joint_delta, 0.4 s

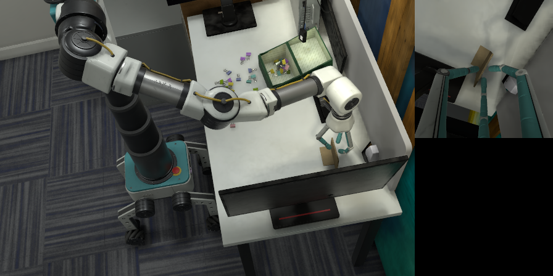R joints 62 25 -70 46 67 -77 24, 706 -310 86, 0 1 -100, 100 -7 0, 27, tips 0 -20 199, 17 10 200, -17 10 200. Torso joints 492. Camera 381 -1094 1525, -6 53 -84, 98 -12 -15

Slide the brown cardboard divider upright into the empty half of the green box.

R493468496431498535467488t500506500i494496500m506496500
